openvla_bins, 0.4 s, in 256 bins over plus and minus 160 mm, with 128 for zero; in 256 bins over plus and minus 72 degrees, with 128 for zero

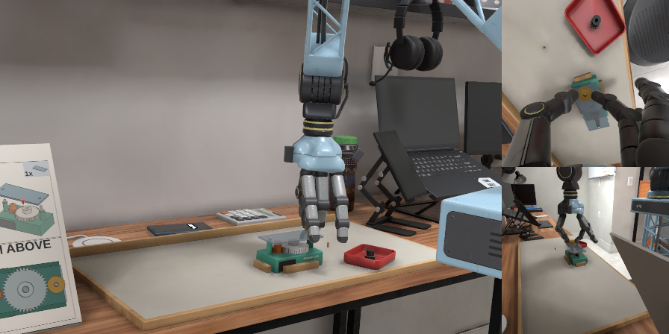R 123 109 1335, -5 98 16, 24 17 -96, 22, tips 0 -24 176, 30 95 176, 0 21 178, -30 107 171. Base. Camera 422, 5 -99 -16

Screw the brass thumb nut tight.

128 126 128 131 68 117 43 128 125 128 128 129 128 128 132 129 128 128 128 128 128 128
